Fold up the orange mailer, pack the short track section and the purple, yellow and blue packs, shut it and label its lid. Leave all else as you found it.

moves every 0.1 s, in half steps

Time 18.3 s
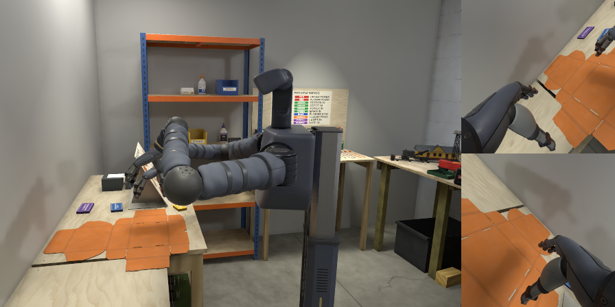C511 R416613599491599495412490454096t515488623i521606624m504606625r487607622l472604602e493580673 L433579524500600500600500494096t515512623i521394624m504394625r487393622l472396602e474556447

Lt545464498i502482491m500486497r499494498l499499499
Lt560434481i504473484m500477494r498484493l497496498
Lt543413461i505469477m500465485r496469482l493489492
Lt504416453i504480483m500470483r496475485l489481483
Lt481444466i502490490r497479484l491487487
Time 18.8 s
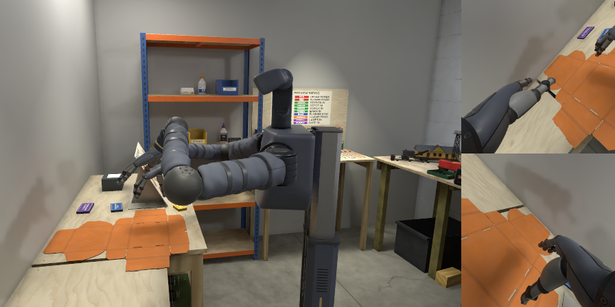C511 R416613599491599495412490454096t515488623i521606624m504606625r487607622l472604602e493580673 L433579524500600500600500494039t575413582i526362603m504355610r483363606l464383593e474556447

Lt478473485i501496495m500489489r498490490l495493492
Li500496495l498497496
Lt494497499
Rt514509502i501506498m500502500 Lr500499499
Rt545536498i502518491m500514497r499507498l499501499
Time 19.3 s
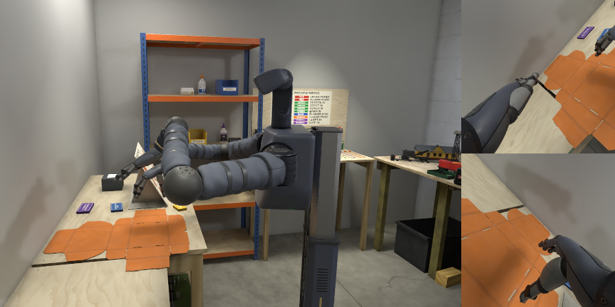C511 R416613599491599495412490454096t522492624i521608623m504607625r487607622l472604602e493580673 L433579524500600500600500494027t555396575i526361602m504347602r482355597l461381590e474556447

Rt560566481i504527484m500523494r498516493l497504498 Ll499496495
Rt543587461i505531477m500535485r496531482l493511492
Rt504584453i504520483m500530483r496525484l489519483
Rt481556466i502510490r497521484l491513487
Rt478527485i500504495m501511490r498510490l495507492
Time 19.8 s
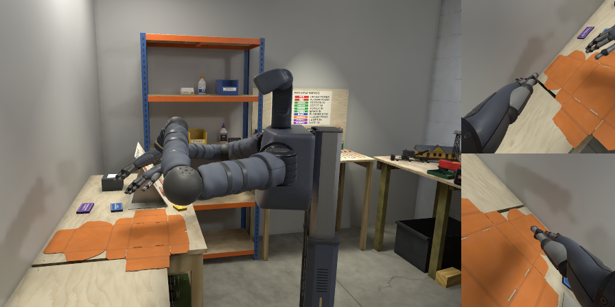C511 R416613599491599495412490454030t564599577i526638603m504648607r483641602l462619590e493580673 L433579524500600500600500494027t555396575i526361602m504347602r482355597l461379588e474556447

Ri500504495l498503496
R500504502t494503499m500504496 L500504502
R493538509500498500500r500501499 L494532515
R483578519502494498500m500501499 L489566532500502502500
R480600524502492498500l499504495 L485584543501504504500i501496496
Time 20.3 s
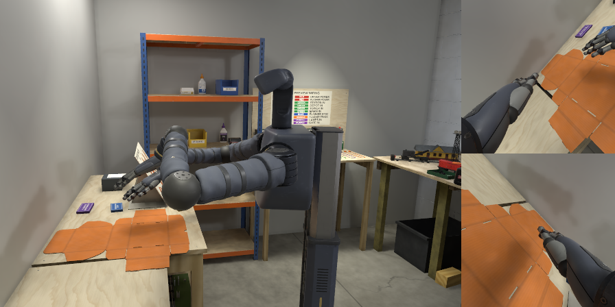C511 R414624601492600496413491451028t555604575i526639602m504653602r482645597l461619590e494583673 L432589529499600500600501493028t555396575i526361602m504347602r482355597l461379588e473559449

R481604519502492498500 L485586545
R486604510502492498500 L487584543500502502500
R488598502502494498500 L486584541501502504500i500497496e486538529
R494564499502496500500 L486584539501502504500
R498522498 L486584541501504504500l500501500
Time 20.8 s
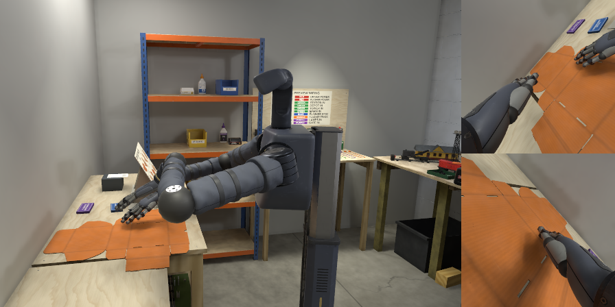C511 R410647603494600497416493446028t555604575i526639602m504654602r482645597l460621588e495592669 L427612540497600500600503491029t555396575i526358599m504347602r482355597l461379588e469571457

L488584540
Rl500499500 L488586538501502504500i500497496
L487588533501502504500l499496495e499542529
L488590526501502504500e502540526
Rl499504495 L489590520501502504500i501497496e507542519
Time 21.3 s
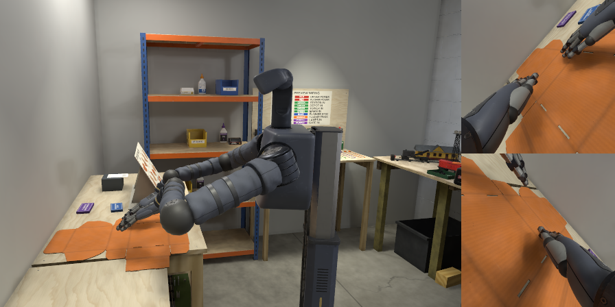C511 R411647603494600497416493446028t555604575i526639602m504654602r482645597l461618591e495592669 L424637550494600500599506489029t555396575i526358599m504347602r482355597l461380588e467583466

L492588511501504504500i501498497e510542514
L495556505i501497496
L498520502i500498497
Li500497496
hold
R500502500 L500502498
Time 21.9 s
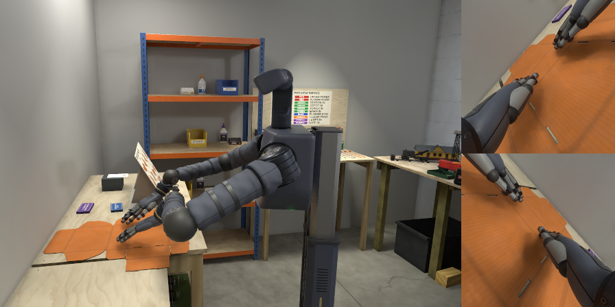C511 R411647603494600497416493446028t555604575i526639602m504654602r482645597l460621588e495592669 L423647551493600500599507487029t555396575i527358599m504347602r482355597l460379588e469589469

R500518500 L500518498i500498497
R502536500 L502536498
R502546500e501512494 L502546498
R502546498 L502546498i501497496
R513536490500506498500i501502497 L500534486500506498500i501499498m501501502
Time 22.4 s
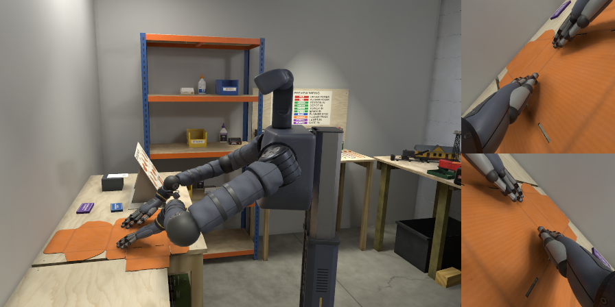C511 R411653603492600495416490446030t555604575i526642598m504656599r482645597l460621588e496594668 L423654551491600501599510487032t555396575i526356596m503344597r482354596l460379588e471594469

R522530476501514494500i501502498m500497503 L495526468499514494500m501502503e509488470
R528524463505518491500i503501499m501496505 L491520455499518492500i500504504
R539520451505520491500r501498503 L489518443498520490500i499502501m500504505r499502503
R544518446505522491500i504499500m504493509r502497504 L488518437498522488500i497502501m498504506
R542516448505522491500i504499500m505492511 L490518439498520488500i496504504m497505507r498503504l500501500
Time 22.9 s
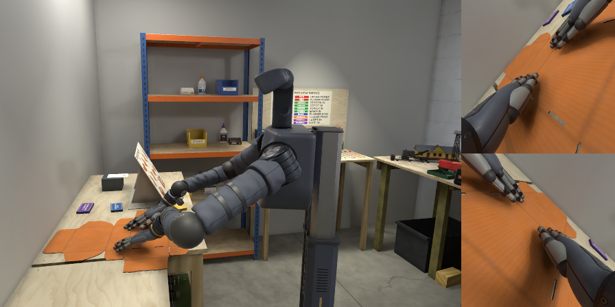C511 R418655594490599495408489463034t555604575i526647593m502659595r481648593l460621588e499602664 L421655541489599503594512468033t555396575i529355595m506342596r483353595l460379588e475589457

R537516453505520491500i504498501m505491511r503495506 L491518447498518490500i496505504m497507509
R532516462505516491500i503497502m505492510 L491518457496514490500i497503501m497509511
R520516476i502497501m504491510r502495506l500499500 L495518470496506488500i496504502m497509511l499496495
R511518490m504491511r501494506 Li497502500m497510511
R505518495502498489500i502499500m504490512r501494506 Li498502502m496511512
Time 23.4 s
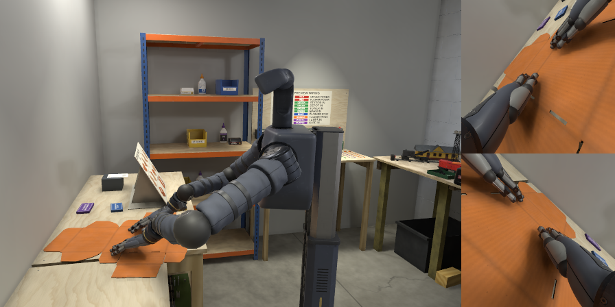C511 R423655587488599497404488475033t555604575i528645594m504657597r482646595l461619590e500608660 L419655534489599505589512456032t555396575i526356594m506343597r483353596l461380589e478585450

R506518497i501496502m504489512r502494507l499504495 L498518490
R506518497i500496502m504487514r502495506 Lm496512513r498504504
R509518490502502489500i499497502m504486514r501494507 L495518485496500488500i500502503
R514520484502506489500 L492518479496504488500m495512513r498504504
R517520479502506489500i499500502m504486514r501494507 L492520473496504488500i500498498m495513513r498505505
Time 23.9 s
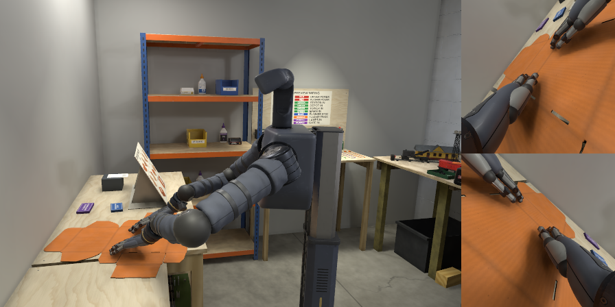C511 R424654585488599498403487478031t555604575i528642595m504656598r482645597l460621588e500609658 L419654533489599505588512453031t555396575i526357595m506344598r483355597l460379588e479584450

R518520477502508488500i499500502 L489520471496504488500i500499499m495514514e491478497
R517520477502508488500i499500502r502494506 L489520471496504488500i500499500m495514514
R513520482502506488500m504486514 L490520475496504488500i501502503
R510522486i499501500 L491522479i501501503m494514514r499504504
R509522492502500488500m504486514
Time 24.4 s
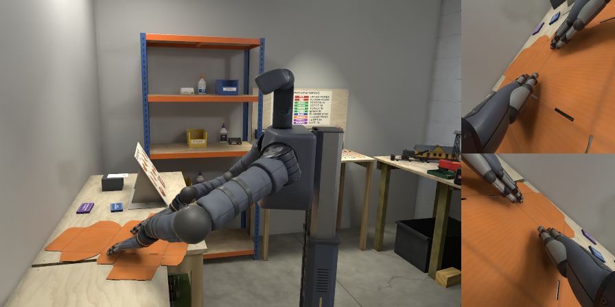C511 R426654581487599498402487486031t555604575i526644596m504655599r482644598l460621588e499612654 L417654529489599506583513446031t555396575i527356596m506345600r483356598l460379588e479581447

Ri500499501m504485515 Li500501501m494515515r498504504
Rr502495506 Li500501501r498504504
R506518497 L498518488494494487500m493515515r498504504
R506496497i500499502m504484516 L498496488
R504468497i500498502m504483516 L498470486
